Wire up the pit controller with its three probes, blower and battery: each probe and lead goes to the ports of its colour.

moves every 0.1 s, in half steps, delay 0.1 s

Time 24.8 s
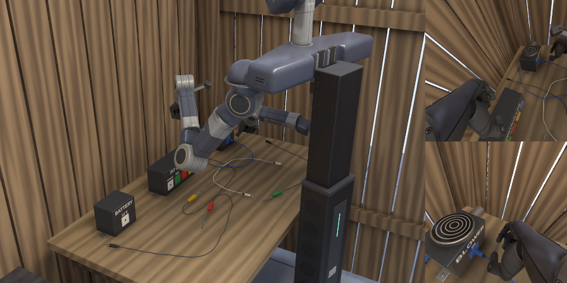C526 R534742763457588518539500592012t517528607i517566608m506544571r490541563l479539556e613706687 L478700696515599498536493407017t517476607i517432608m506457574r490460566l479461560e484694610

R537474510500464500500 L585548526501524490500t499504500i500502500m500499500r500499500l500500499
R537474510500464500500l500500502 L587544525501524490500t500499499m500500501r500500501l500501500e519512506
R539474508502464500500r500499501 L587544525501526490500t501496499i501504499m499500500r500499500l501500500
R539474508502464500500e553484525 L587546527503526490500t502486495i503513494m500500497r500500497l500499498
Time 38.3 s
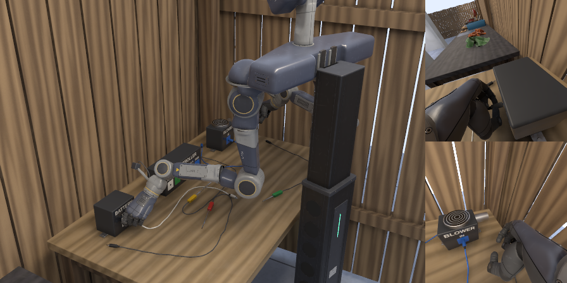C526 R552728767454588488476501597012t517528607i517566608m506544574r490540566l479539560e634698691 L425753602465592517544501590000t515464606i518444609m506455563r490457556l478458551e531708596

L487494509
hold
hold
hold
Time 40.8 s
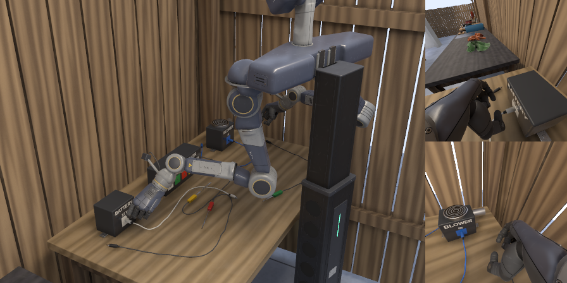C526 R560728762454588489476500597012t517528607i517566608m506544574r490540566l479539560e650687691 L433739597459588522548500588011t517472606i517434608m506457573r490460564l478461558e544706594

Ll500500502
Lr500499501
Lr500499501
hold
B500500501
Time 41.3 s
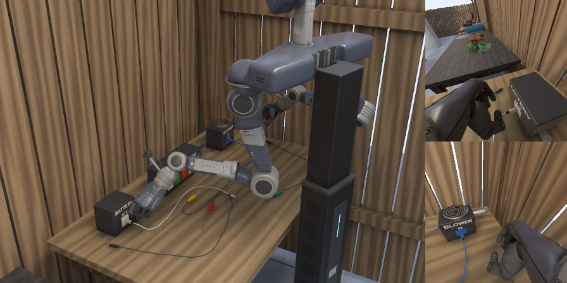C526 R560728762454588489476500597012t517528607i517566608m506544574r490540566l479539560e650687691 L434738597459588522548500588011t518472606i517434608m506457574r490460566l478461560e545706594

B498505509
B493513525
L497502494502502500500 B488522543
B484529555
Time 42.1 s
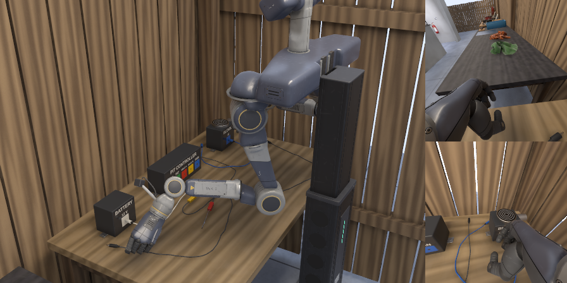C526 R522728733458588479454500589012t517528607i517566608m506544574r490540566l479539560e627687686 L438739542455588513527499596011t518472606i517434608m506457574r490460566l478461560e547706567

L505496510 B497505512
hold
hold
hold
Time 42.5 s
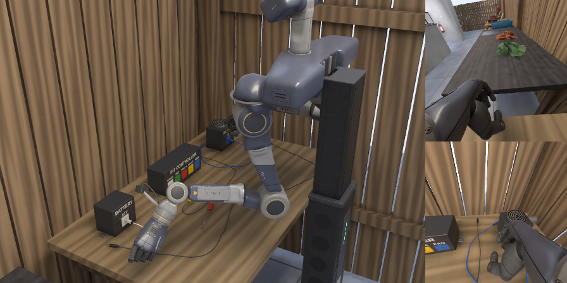C526 R520729732458588477452500588012t517528607i517566608m506544574r490540566l479539560e625687686 L440738540454588512525500597011t518472606i517434608m506457574r490460566l478461560e548706565

R499496492
hold
hold
hold
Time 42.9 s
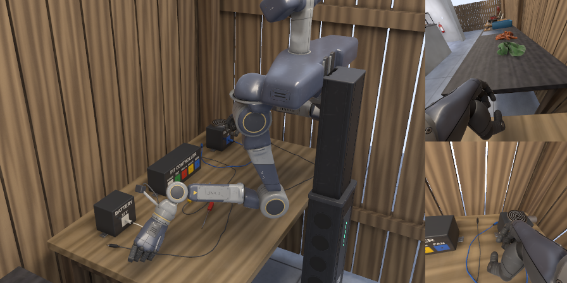C526 R519728731458588477452500588012t517528607i517566608m506544574r490540566l479539560e625687686 L439739539455588512525500597011t518472606i517434608m506457574r490460566l478461560e548706565

hold
L507500509500508500500
L514502517500518500500
L520504524500526500500
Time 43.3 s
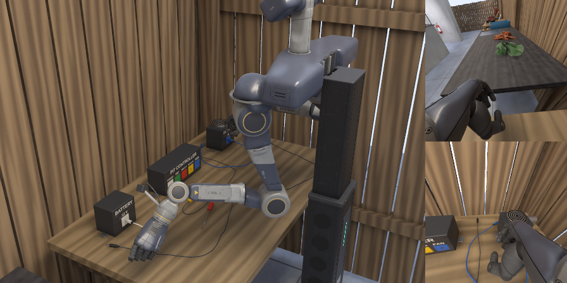C526 R519728732458588477452500588012t517528607i517566608m506544574r490540566l479539560e625687686 L440739541455588513529500596011t518472606i517434608m506457574r490460566l478461560e548706565

L525504532500532500500
L528504535500536500500
L526504538500536500500
L526502540502536500500
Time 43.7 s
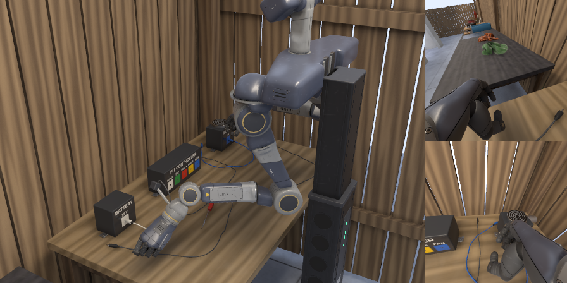C526 R520728732458588477452500588012t517528607i517566608m506544574r490540566l479539560e625687686 L446740548460589524552500586011t518472606i517434608m506457574r490460566l478461560e558703565

L526500538502538500500
L526502538500538502500
L526502538500536502500
L526500538500536500500
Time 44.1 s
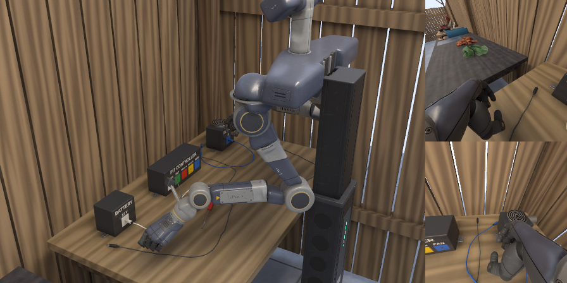C526 R520728732458588477452500588012t517528607i517566608m506544574r490540566l479539560e625687686 L452740558468588534574501568011t518472606i517434608m506457574r490460566l478461560e566699562

L526500538500538500500
L526500538502538500500
L526502540502536500500
L524502540500536500500
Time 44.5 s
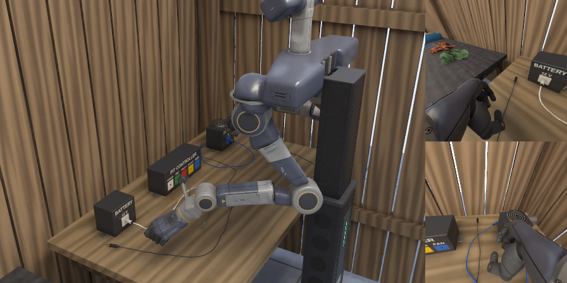C526 R520728732458588477452500588012t517528607i517566608m506544574r490540566l479539560e625687686 L458740567479588542590500544011t518472606i517434608m506457574r490460566l478461560e570695554

L524500540500538500500
L526500540500538500500
L524502540500536500500
L524502540502536500500
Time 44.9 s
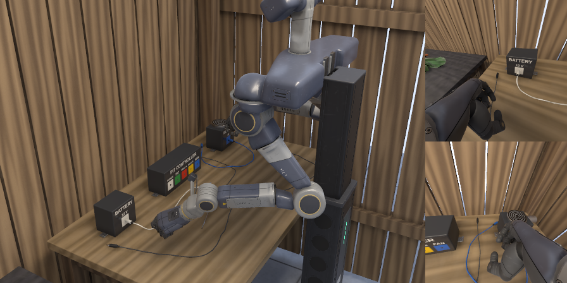C526 R520728732458588477452500588012t517528607i517566608m506544574r490540566l479539560e625687686 L464740577493589546599501513011t518472606i517434608m506457574r490460566l478461560e570692541

L524500540502538500500
L526500540500538500500
L526502540500536498500
L524502542500536500500
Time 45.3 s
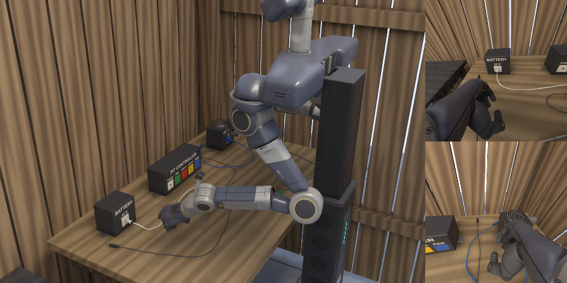C526 R520728732458588477452500588012t517528607i517566608m506544574r490540566l479539560e625687686 L470741586505588546599500488011t518472606i517434608m506457574r490460566l478461560e567691534

L524500542500536500500
L526500542500536500500
L524500542500538500500
L524500542502538500500e460510486
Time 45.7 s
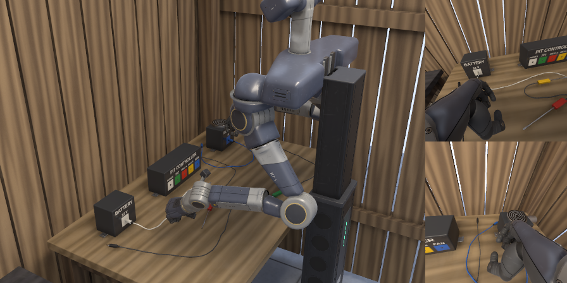C526 R520728732458588477452500588012t517528607i517566608m506544574r490540566l479539560e625687686 L476741596520589542590500457011t518472606i517434608m506457574r490460566l478461560e559693529

L526500542502536500500
L526500542500536500500
L524500542500536500500
L526500542500536500500
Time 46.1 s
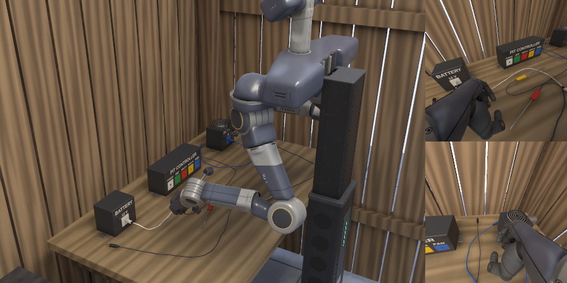C526 R520728732458588477452500588012t517528607i517566608m506544574r490540566l479539560e625687686 L482741604530588536577500436011t518472606i517434608m506457574r490460566l478461560e553695528

L526500542500538500500
L526500542500538500500
L526500544500536500500
L526500544500536500500
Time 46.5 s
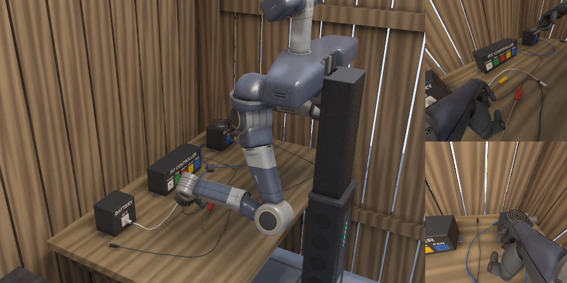C526 R520728732458588477452500588012t517528607i517566608m506544574r490540566l479539560e625687686 L488741614539588526556500417011t518472606i517434608m506457574r490460566l478461560e545700532

R502498498 L526500542500536500500
L526500542500536500500
L526500544500536500500
L526500544500538500500
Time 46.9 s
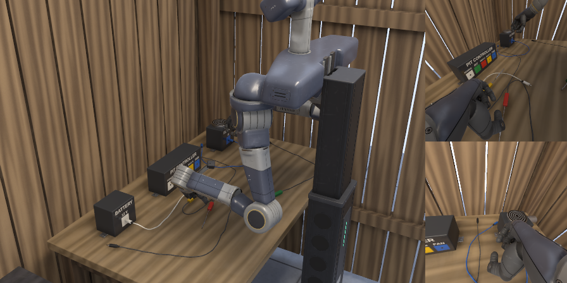C526 R520728732458588477452500588012t517528607i517566608m506544574r490540566l479539560e625687686 L494742625545588513527500404011t518472606i517434608m506457574r490460566l478461560e537706546

L526500542500538500500
L528500543500536500500
L528500543500536500500
L528498541500538500500
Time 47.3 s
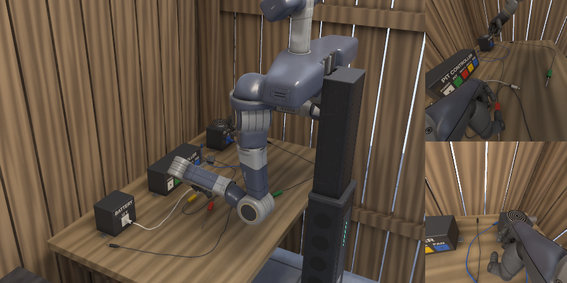C526 R520728732458588477452500588012t517528607i517566608m506544574r490540566l479539560e625687686 L500742633547588501502500400011t518472606i517434608m506457574r490460566l478461560e534708558

L526498542500536500500
L526500544500536500500
L528500543502536500500
L528502541502536500500e491488567
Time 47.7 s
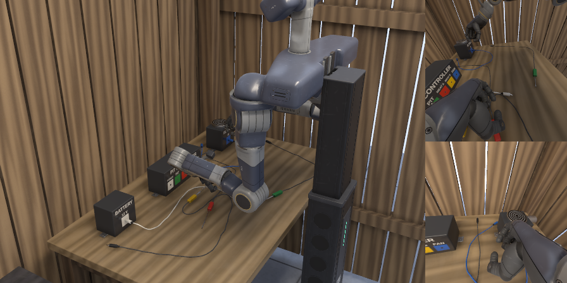C526 R520728732458588477452500588012t517528607i517566608m506544574r490540566l479539560e625687686 L506742642546588488474500403011t518472606i517434608m506457574r490460566l478461560e531707574

L528508541500536502500
L528522543500536502500
L528534541500536500500
L526538538500534500500
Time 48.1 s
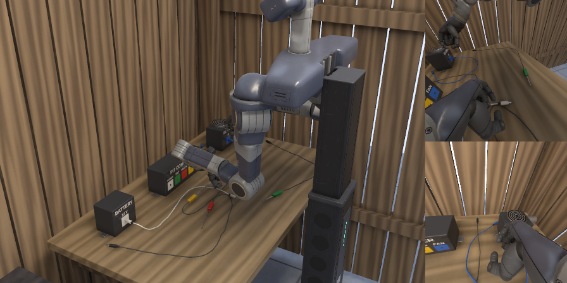C526 R520728732458588477452500588012t517528607i517566608m506544574r490540566l479539560e625687686 L513747653539588474445500417011t518472606i517434608m506457574r490460566l478461560e528703591

L523538532502530500500
L519530526502524500500
L514520517500516500500
L507510507500508502500
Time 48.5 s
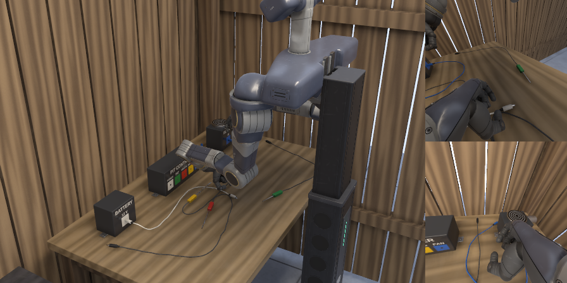C526 R520728732458588477452500588012t517528607i517566608m506544574r490540566l479539560e625687686 L516753659534588467431500428011t518472606i517434608m506457574r490460566l478461560e525700599

hold
L502500498
hold
L504500496
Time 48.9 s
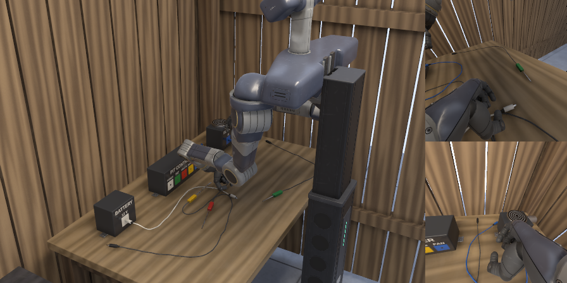C526 R520728732458588477452500588012t517528607i517566608m506544574r490540566l479539560e625687686 L517754659533588466429500429011t518472606i517434608m506457574r490460566l478461560e524699600

L509504489
L518508480502498500500
L523512474
L525514471500498500500
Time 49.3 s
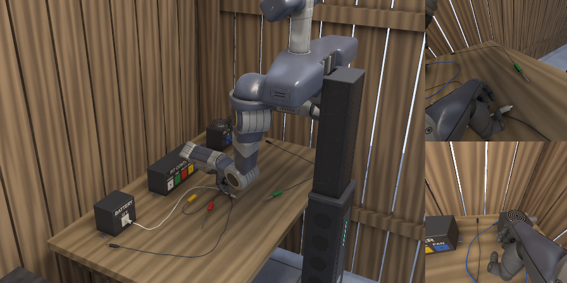C526 R520728732458588477452500588012t517528607i517566608m506544574r490540566l479539560e625687686 L520756656533589467430500429011t518472606i517434608m506457574r490460566l478461560e527701596

L524516478
L516518482
L509520489
L504522496
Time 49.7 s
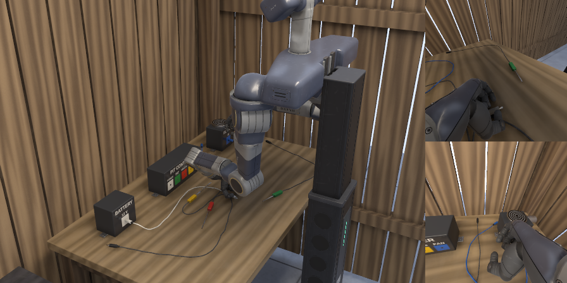C526 R520728732458588477452500588012t517528607i517566608m506544574r490540566l479539560e625687686 L524760652533588467430500428011t518472606i517434608m506457574r490460566l478461560e529703591

L496514502
L489504507
L487502509m500499501
L491502507
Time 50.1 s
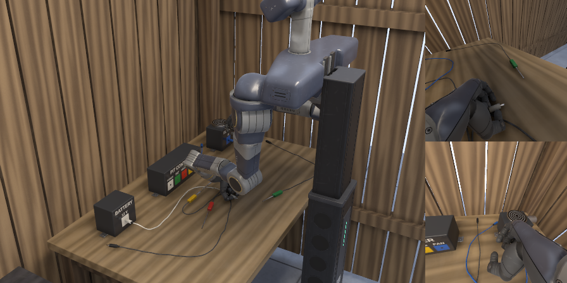C526 R520728732458588477452500588012t517528607i517566608m506544574r490540566l479539560e625687686 L522762654534588467430500428011t518472606i517435608m506457574r490460566l478461560e527703593

hold
Lt499500501
L500500498t498500501
hold
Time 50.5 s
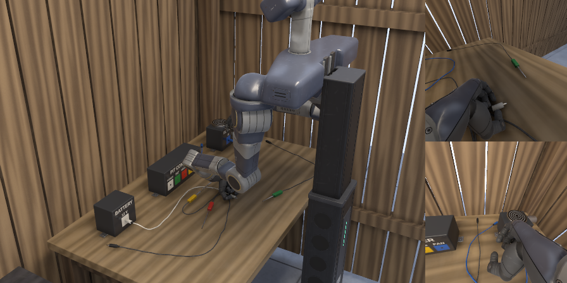C526 R520728732458588477452500588012t517528607i517566608m506544574r490540566l479539560e625687686 L522762655534588467430500428011t518472606i517435607m506456574r490460566l478461560e526702595

Li500499500
Lt499496500i501504500
Lt499495500
Li500505500
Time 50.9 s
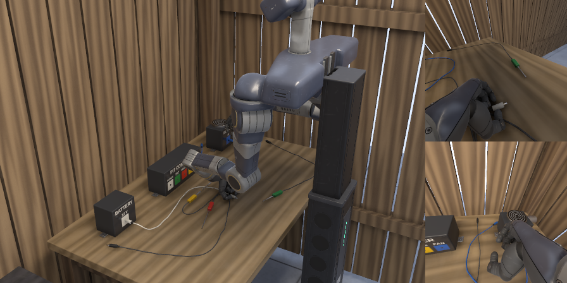C526 R520728732458588477452500588012t517528607i517566608m506544574r490540566l479539560e625687686 L521762655533588467430500428009t518470607i518436608m506456575r490460566l478461560e526702595

Li500505500
Li500505500
Lt499498500i500505500
Lt499497500i500505500
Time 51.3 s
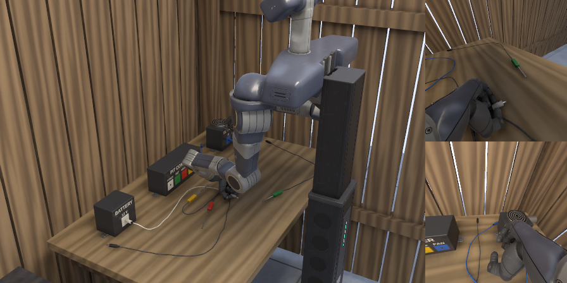C526 R520728732458588477452500588012t517528607i517566608m506544574r490540566l479539560e625687686 L521762655533588467430500428003t518467607i518442608m506456575r490460566l478461560e526702595

Lt499499499i500502499
Lt500496497i501505497m500500498r500500498l501500498
Lt500493496i501507496m500500497r500500497
Li501506497m500500497l501499497
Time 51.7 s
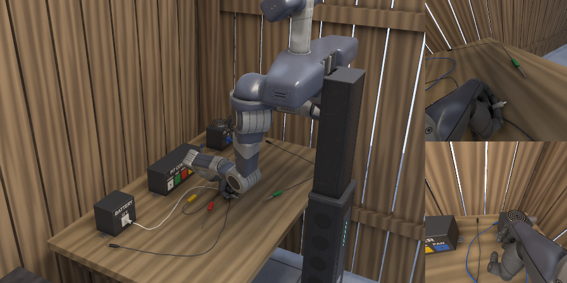C526 R520728732458588477452500588012t517528607i517566608m506544574r490540566l479539560e625687686 L521762655533588467430500428001t518466606i519444608m507456573r490460565l479461558e526702595

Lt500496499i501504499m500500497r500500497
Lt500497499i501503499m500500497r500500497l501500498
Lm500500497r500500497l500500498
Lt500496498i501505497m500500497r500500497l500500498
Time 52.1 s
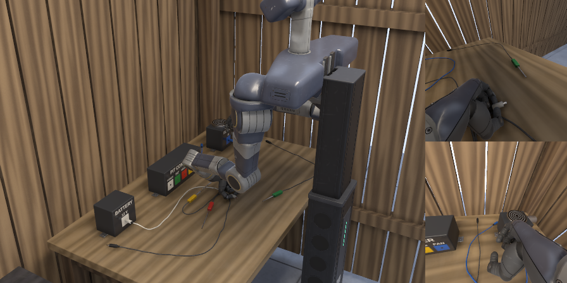C526 R520728732458588477452500588012t517528607i517566608m506544574r490540566l479539560e625687686 L521762655533588467430500428001t518466606i519444608m507456569r490460561l479460556e526702595

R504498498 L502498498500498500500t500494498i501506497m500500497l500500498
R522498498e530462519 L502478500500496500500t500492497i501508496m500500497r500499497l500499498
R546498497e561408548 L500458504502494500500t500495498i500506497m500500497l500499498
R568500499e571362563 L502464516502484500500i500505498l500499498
